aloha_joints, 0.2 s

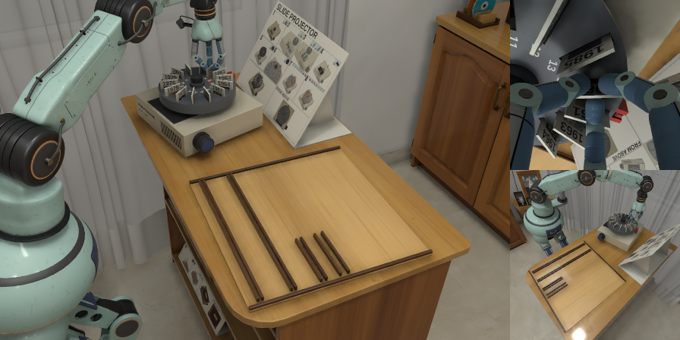R joints -40 53 40 -9 80 34, 514 421 154, 2 -4 -100, 99 12 2, 12, tips 0 -14 146, 11 6 146, -14 8 146. Torso joints 239. Base. Camera 9 -994 918, 33 72 -61, 91 -42 0
[-0.696, 0.932, 0.698, -0.150, 1.393, 0.594, 0.09, 0.000, -0.014, 0.146, 0.011, 0.006, 0.146, -0.014, 0.008, 0.146, 0.239, 0.000, 0.000, 0.000]

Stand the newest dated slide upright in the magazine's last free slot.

[-0.704, 0.903, 0.686, -0.149, 1.434, 0.595, 0.11, 0.000, -0.016, 0.146, 0.013, 0.007, 0.147, -0.014, 0.007, 0.147, 0.239, 0.000, 0.000, 0.000]
